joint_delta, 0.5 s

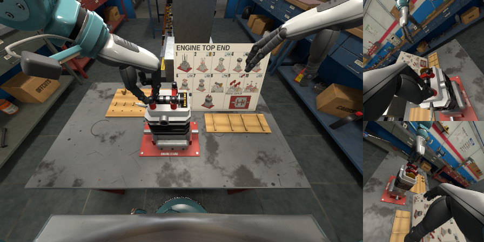R joints 124 67 -79 117 116 -76 -4, 432 -216 329, 0 0 -100, 50 87 0, 96, tips 16 -12 123, 21 105 124, 4 106 126. L joints 128 49 -92 127 104 -58 17, 408 80 281, 1 0 -100, -43 90 -1, 1, tips 23 -35 124, 16 -57 127, 7 -45 62. Torso joints 212. Base. Head 0 55. Camera 181 0 494, 57 0 -82, 0 -100 0

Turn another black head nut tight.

R500500500500500500500499t500500501i500501500m500500500 L499499501498504499494509t498508500i499491499m500500502 B500500500 E499500
